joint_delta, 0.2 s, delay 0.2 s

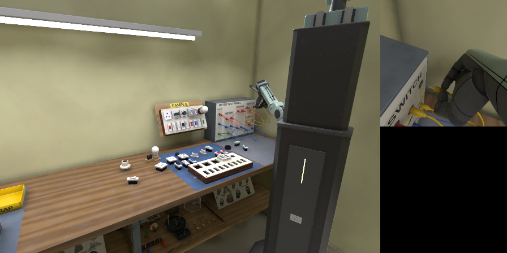R joints -49 38 84 -26 -87 68, 615 511 238, 12 38 -92, 95 -31 0, 0, tips 23 42 129, 25 66 131, 8 54 78, -13 51 69. Torso joints 672. Base. Camera -1075 -130 551, 75 61 -26, 63 -77 0

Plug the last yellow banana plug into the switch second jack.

R486523458474498532501t500504498i500496498m500500500r500500500 B500500500
